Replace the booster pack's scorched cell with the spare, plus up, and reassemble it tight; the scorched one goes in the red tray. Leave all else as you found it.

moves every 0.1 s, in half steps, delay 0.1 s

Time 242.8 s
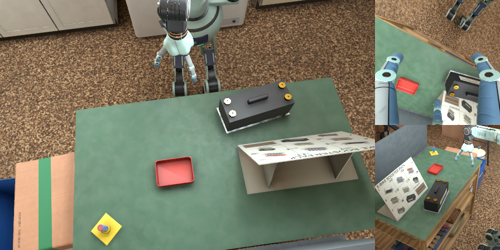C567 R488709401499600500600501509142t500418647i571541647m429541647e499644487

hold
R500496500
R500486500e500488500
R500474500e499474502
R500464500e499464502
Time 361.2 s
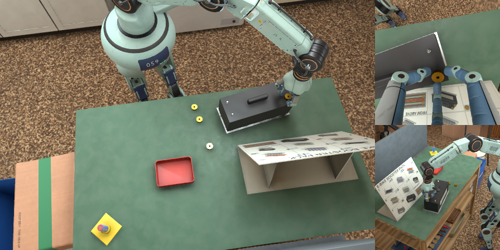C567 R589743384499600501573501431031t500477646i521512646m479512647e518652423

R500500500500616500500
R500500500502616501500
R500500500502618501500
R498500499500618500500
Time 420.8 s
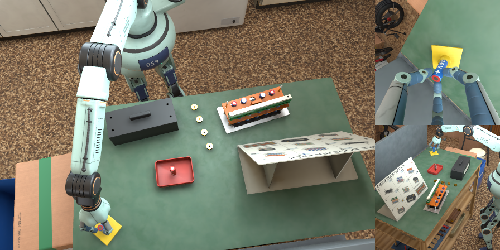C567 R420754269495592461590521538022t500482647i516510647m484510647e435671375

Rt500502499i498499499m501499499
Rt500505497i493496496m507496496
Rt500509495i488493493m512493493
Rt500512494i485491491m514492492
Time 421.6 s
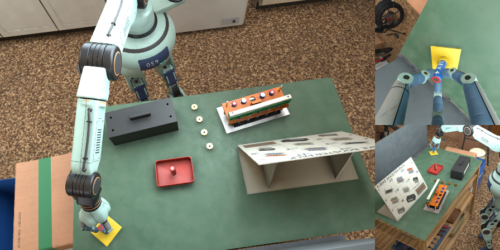C567 R420754269495592461590521538017t500484646i514509646m486509646e435671375

R501488498503500500500
R500476500506500499500
R502464507506504499500
R504452518503510500500
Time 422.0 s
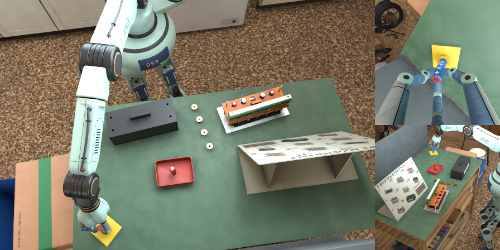C567 R420751269495593464590519538017t500484646i514508646m486509646e435672375

R510430537503518500500t500509496i489493494m510493495
R515416561504528498500t500510495i487493493m512492494
R523416587504536498500t500511495i487492493m512492493
R528430606504540501500
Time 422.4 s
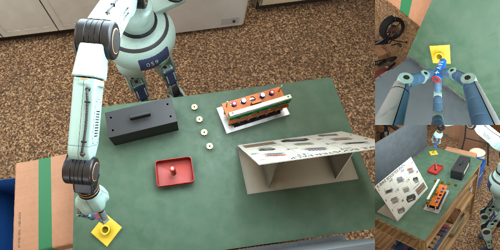C567 R423735279490594466596518522016t500484646i514508646m486508646e438653381

R534456622504542501500
R535488628503542500500
R530524617503544500500
R525554593502546501500
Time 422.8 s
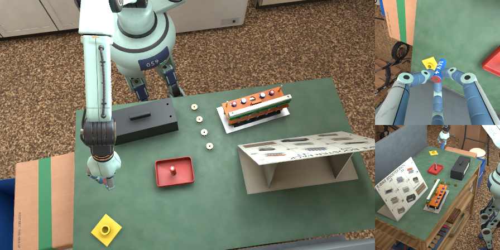C567 R430730309479594472598518487016t500484646i514508646m487508646e446625399

R517584558500542503500
R510596527500536503500
R504578511502524501500
R500548503500514500500
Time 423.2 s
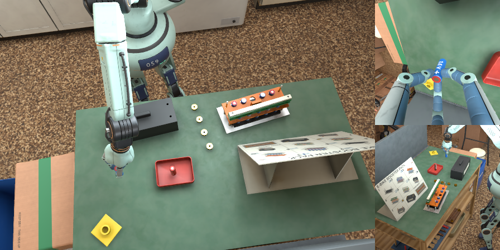C567 R433746317472593478591519464016t500484646i514508646m487508646e449629396

R499522502
R502506501500502500500
R502500501
hold
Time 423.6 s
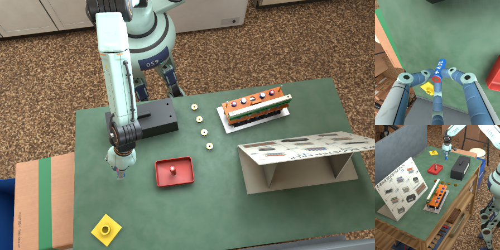C567 R433751317471593479589519459016t500484646i514508646m487508646e450633393

hold
Ri486493493m510491494
hold
hold
R498512499504500495500
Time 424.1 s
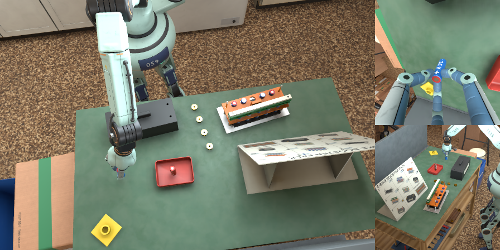C567 R433751317471593479589519459016t500484646i514508646m486508646e450633393

R498526499508500489500
R498526499506500489500
R498518499502500494500
R500510500
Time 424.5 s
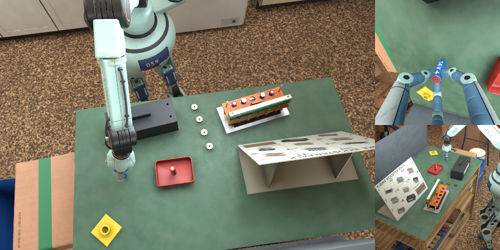C567 R432756317477596483590515460016t500484646i514508646m486508646e448636390

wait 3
Rt500506498i493496497m506496498
Rt500501500i499500500m501500500
Rt500498500i502501500m498501500
Rt500496500i504502500m497502500
Rt500491499i508504499m492504499
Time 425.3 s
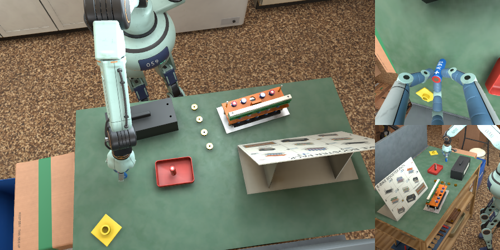C567 R433756317477596483591515460019t500483647i515509647m485509647e448636390

Rt500491500i508505500m492504500
Rt500495500i505503500m495503500
hold
hold
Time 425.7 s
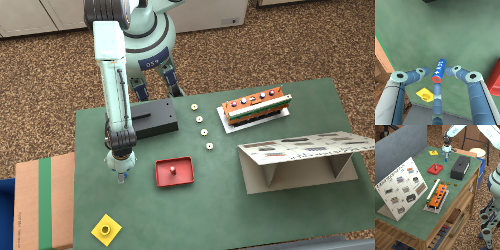C567 R432756317477596483591515460036t500474647i522513646m478513646e448636390

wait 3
R500498500502500497500
R498498499505500494500
R495498496510500487500
R495496496516500479500
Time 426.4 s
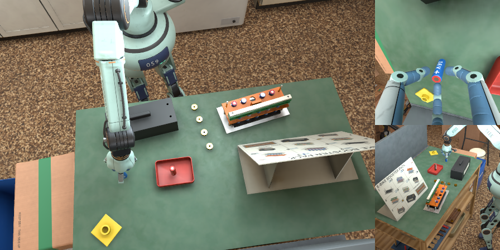C567 R433756317479597485591513460036t500474647i522513646m478513646e447637390

R495496496518500476500
R497496498517500478500
R500496497512498484500
R500498497507498490500
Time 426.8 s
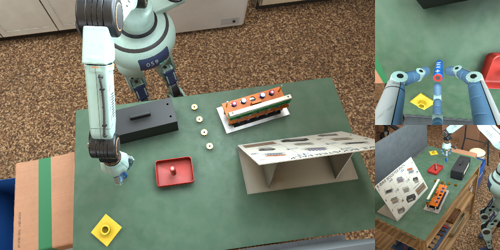C567 R432755316496600498592502461036t500474647i522513646m478513646e441641387

R500498497502500494500
hold
hold
Rt500505500i496498500m503498500
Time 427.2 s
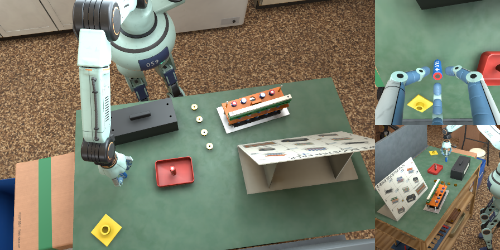C567 R432754316500600499592500462036t500474647i522513646m478513646e440642387

hold
Rt500505500i496498500m503498500
Rt500505500i496497500m504498500
Rt500505500i496497500
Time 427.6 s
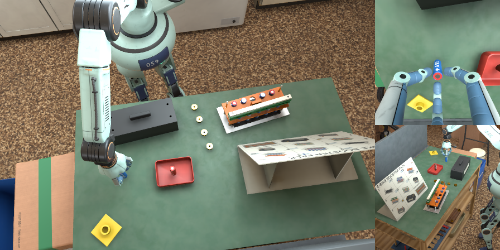C567 R432755316500600499592500462028t500479647i519511646m480511646e440642387

Rt500505500i496497500m504498500
Rt500505500i496498500m504498500
Rt500500499i500500499
Rt500499499i501500499m504498500
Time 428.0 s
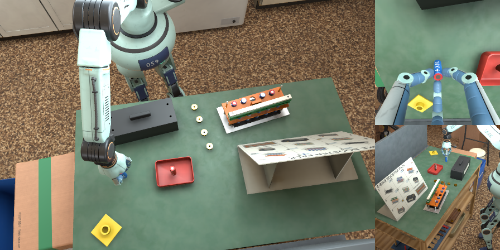C567 R432754316500600499592500462019t500484647i516510647m485509646e440642387

Rt500503499i497498499m501499500
Rt500507498i492495497m505497497
Rt500508498i491495497m505497497
Rm506496497
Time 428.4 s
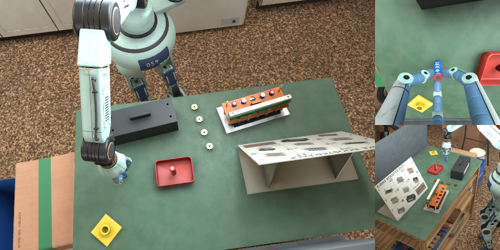C567 R432755316500600499592500462017t500484647i515509647m486508646e440642387

Rm506497497
hold
hold
R500488500
R500472500
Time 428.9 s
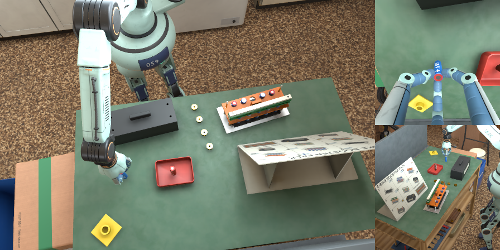C567 R432754316500600499592500462016t500485647i515509647m486508646e440642387

R499456502502496501500
R499442502503492500500
R502416501501484498500t500507497i491494496m506496497
R506394502500478500500i490494495m507496496
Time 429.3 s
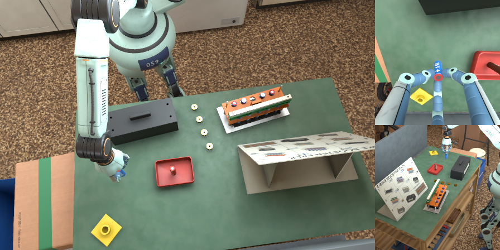C567 R432743316500600500594500466016t500485647i515509647m486508646e440637389

R523398512500474500500t500508496i489493494m508495495
R545418526500472500500m508495496
R575450543500472500500
R600474557502472501500
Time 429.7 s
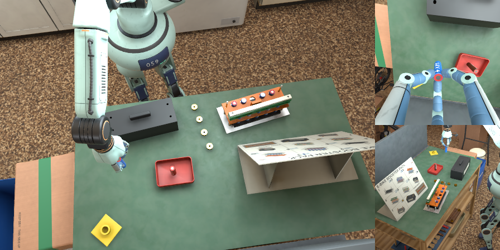C567 R439723320500600499599500485016t500486647i514509647m486508646e443626398

R612490564502472501500
R613498566501472498500
R614500568501472498500
R613500566501474498500
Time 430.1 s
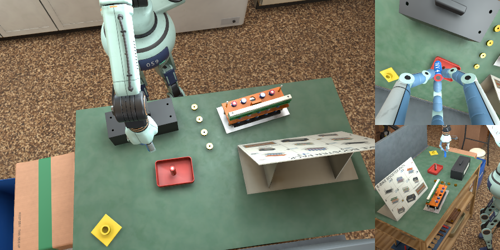C567 R467721336499600499600501510016t500486647i514509646m486508646e456616411

R616500569501474498500
R615500566501474498500
R613500566503474500500
R614500568501472498500
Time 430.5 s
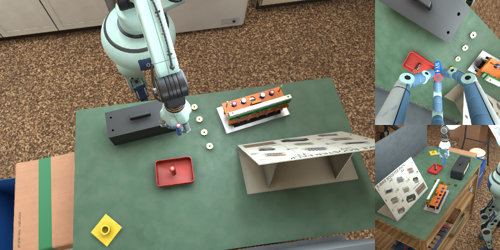C567 R492722351499600500596501529016t500486647i514509646m486508646e465613419

R615500566501472498500
R615500566501474498500
R614500565501474498500t499508496i489494494m508496496
R613500566501472498500
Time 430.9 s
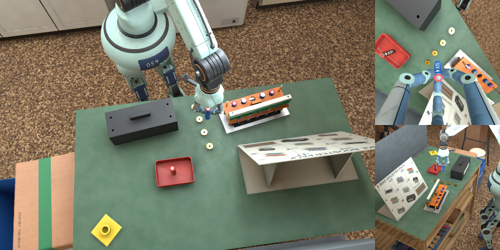C567 R515722364499600500589501546016t500486647i514509646m486508646e472613423

R613500566501472498500
R613500566501474498500
R611500565501474498500
R606500562501474498500
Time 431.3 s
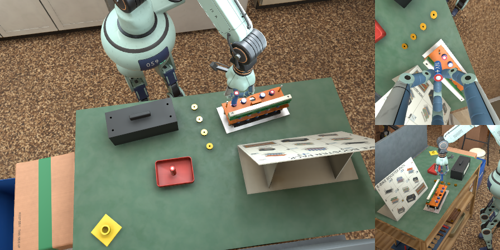C567 R540722378499600500577501564016t500486646i514510646m486508646e483615428

R587504550501480498500
R567510537501484498500
R537532520
R514554508
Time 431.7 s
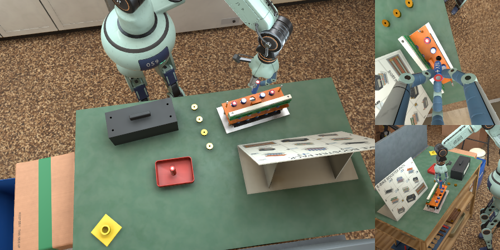C567 R557723388499600500567501574016t500486646i514510646m486508646e493620430

R503554502t499508496m508497496
R500538500
R498518499
hold
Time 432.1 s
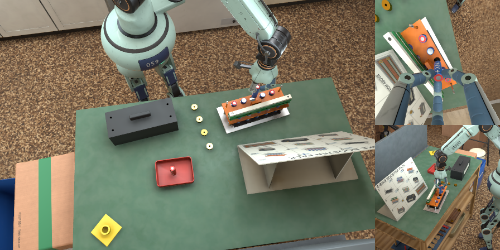C567 R558733388500600500567500574016t500486646i514510646m486509646e498624428

hold
hold
R500500500
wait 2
R500508500
R500518500
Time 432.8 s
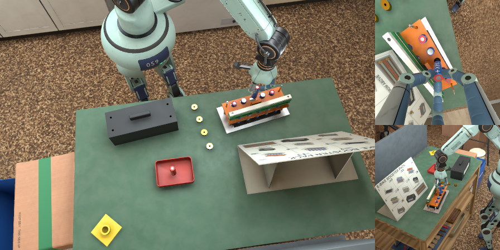C567 R558734388500600500567500574016t500486646i514510646m486509646e498624428

R498520499
R498518499
R500516500
R500514500
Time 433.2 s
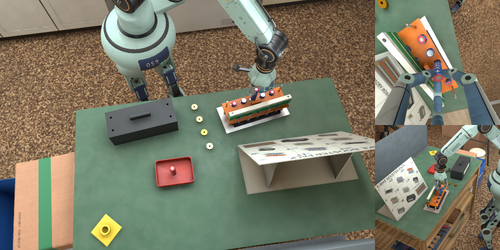C567 R558738388500600500567500574016t500486646i514510646m486509646e499626427

R500508500
Rt499507497i489492494m509497497
hold
hold
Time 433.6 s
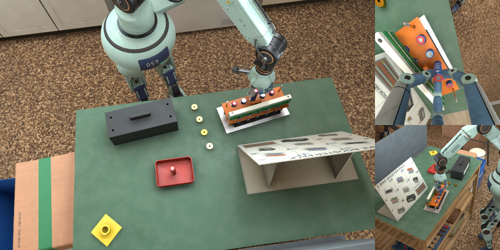C567 R558740388500600500567500574016t500486646i514510646m486509646e500626427

R500512500
R500524500
R500532500
R500532500
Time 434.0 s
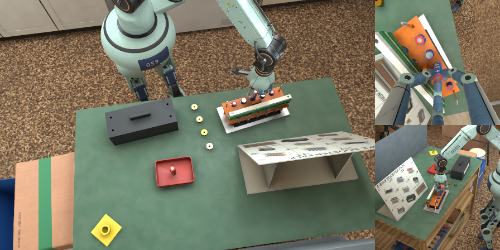C567 R558742388500600500567500574016t500486646i514509646m486509646e501628426

R500528500
R500518500
R500514500
R500514500
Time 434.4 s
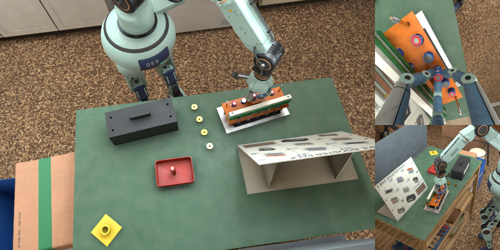C567 R558748388500600500567500574016t500486646i514509646m486509646e503630425

hold
hold
hold
R499504502t499508497i489494494m508496496
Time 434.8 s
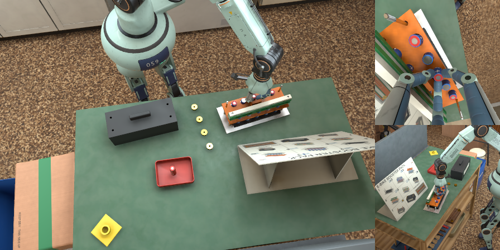C567 R558750388500600500567500574016t500486646i514509646m486509646e503631424

R500508500
R500508500
R500506500t499505497i491495496m506497497
R500504500t500502499i497498499m502499499
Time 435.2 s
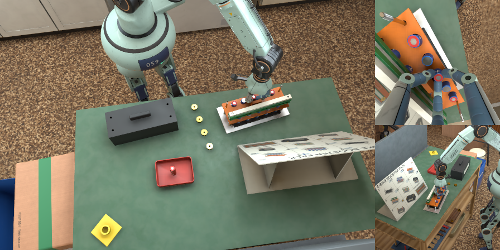C567 R558752388500600500567500574016t500486647i514510646m486509646e504632424

R500502500t500499500i501500500m499500500
Rt500497500i503501500m497502500
Rt500495500i504502500m496502500
hold
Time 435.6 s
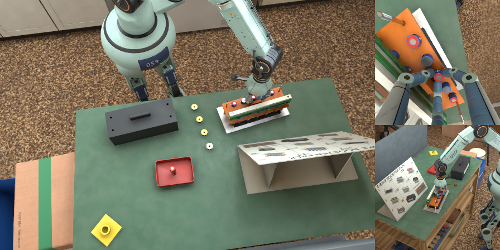C567 R558752388500600500567500574020t500484647i516511647m484510646e504632424

Rt500497500i501501500m499501500
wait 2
Rt500498500i500499500
R500498500m499500500
R500486500
R500470500
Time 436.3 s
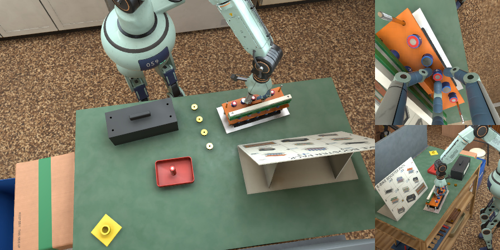C567 R558751388500600500567500574027t500479647i518511647m482511646e503632424

R500452500
R500438500500494500500
R500428500500470503500
R504426498499442504500
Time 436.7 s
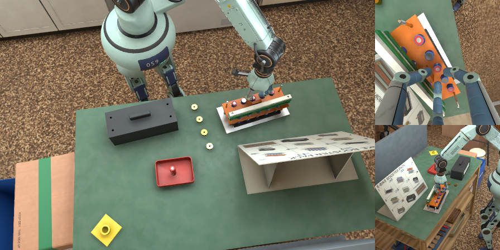C567 R558740388500600500563500578027t500478647i518511647m481511647e499626427

R522436487500422507500
R539456474500412507500
R547490467501412508500
R544518468502420507500t500494500i505502500m495502500
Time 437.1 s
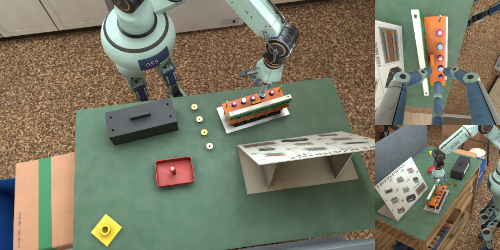C567 R562728385496600499516502599027t500478647i518511647m481511647e500626428

R528530479502442504500t500488500i511506500m490506500
R510528493500464503500i510505500m490505500
R502514501500482500500
hold
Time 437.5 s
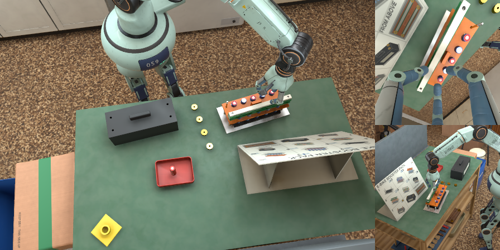C567 R569733380492600498471500596045t500469647i526515647m474515647e507635424

R500500500
hold
hold
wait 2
R500514500
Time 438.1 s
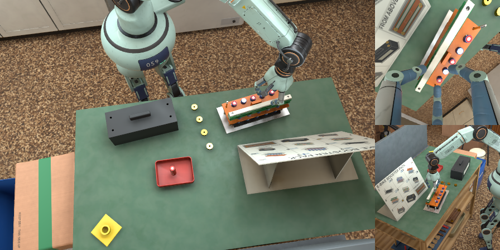C567 R569733381493600498468500595051t500467647i529517647m471517647e507635424

R500530500
R500542500
R500544500
R500540500
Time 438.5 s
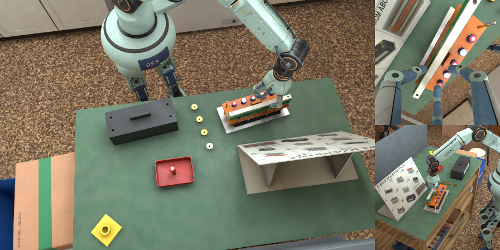C567 R569740381493600498468500595051t500467647i529517647m471517647e508637423

R500532500
R500518500
hold
hold
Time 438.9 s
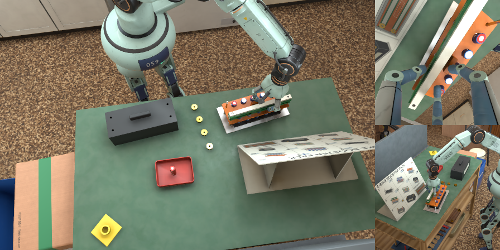C567 R569746381493600498468500595051t500466647i529516647m471517647e510640422

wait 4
Rt500505500i495497500m504498500
hold
Rt500505500i495497500m504498500
Rt500500499i495497500m504498500
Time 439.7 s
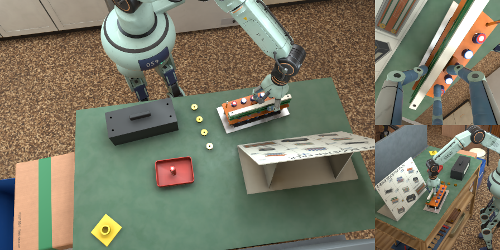C567 R569746381493600498468500595044t500469647i525514647m474515647e510640422

Rt500499500i495497500m504498500
Ri495497500m504498500
Ri495497500m504497500
Ri495497500m504497500
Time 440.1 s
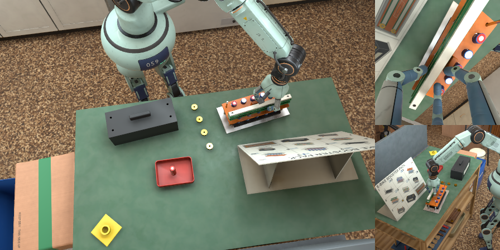C567 R569746381493600498468500595037t500468647i519511647m479512647e510640422

Ri495497500m504497500
Ri495497500m505498500
Ri495497500m505498500
R500502500i495497500m505498500
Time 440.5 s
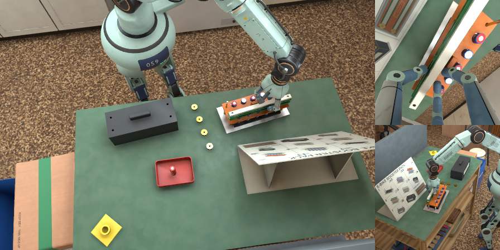C567 R569746381493600498468500595029t500468647i514508647m484510647e510640422

Ri494497500m504497500
Rm504497500
Ri494497499m505497500
Ri494496499m505497500
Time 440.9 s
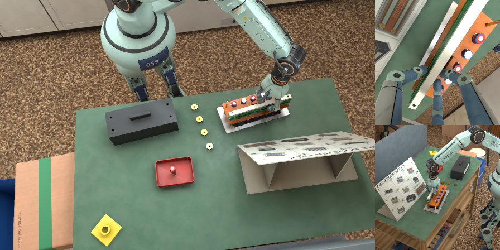C567 R569746381493600498468500595023t500468647i510506648m488507647e510640422

Ri494496499m505497500
Rm505497499
Rt500518493i481488486m519489487
Rt500534483i466479465m533480467
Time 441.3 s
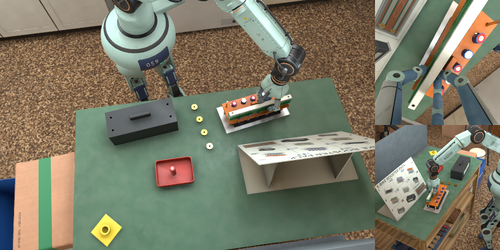C567 R569746381493600498468500595017t500467647i506505648m492505647e510640422

Rt500544472i459475445m541476447
Rt500542473m540477449
Rt500542474i460476447m539477451
hold
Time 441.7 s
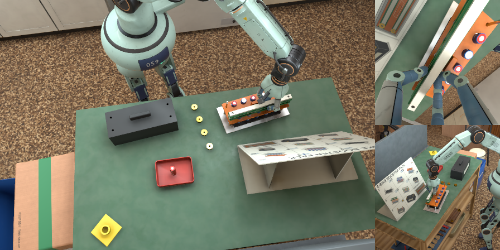C567 R569746381493600498468500595011t500471645i503504646m495504645e510640422

hold
R500498500499500502500
R500498500498500503500
R500498500498500506500
R500498500497500508500
